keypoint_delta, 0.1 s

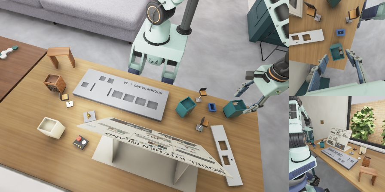R 460 556 332, -1 100 0, -17 -1 98, 70. Base. Camera 679, 5 85 53, 100 -6 0

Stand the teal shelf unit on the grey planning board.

R499502501500500499500500499 B500500500
